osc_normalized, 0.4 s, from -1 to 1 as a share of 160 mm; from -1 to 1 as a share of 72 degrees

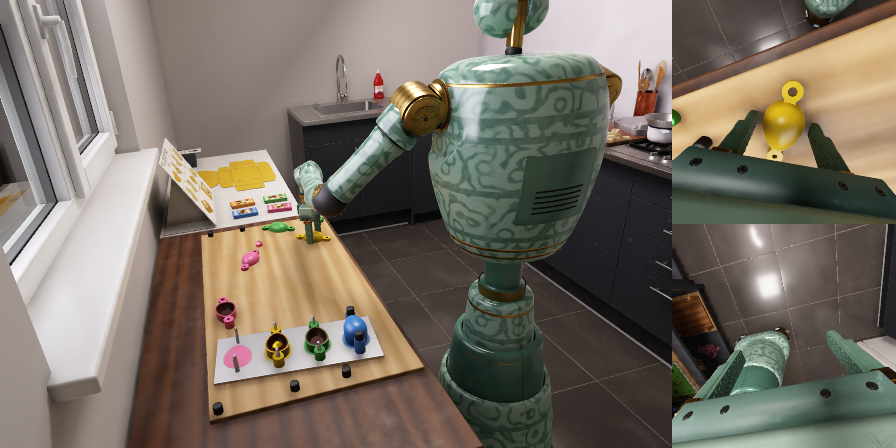R 434 -279 104, 0 0 -100, 0 -100 0, 110. L 418 435 27, 0 0 -100, -85 53 0, 68. Base. Camera -986 705 695, 89 -22 -40, -27 -96 -6

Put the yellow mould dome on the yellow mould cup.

[0.000, 0.000, 0.000, 0.000, 0.000, 0.000, -1.00, 0.002, -0.002, -0.007, 0.000, 0.000, 0.000, 0.13, 0.000, 0.000, 0.000]
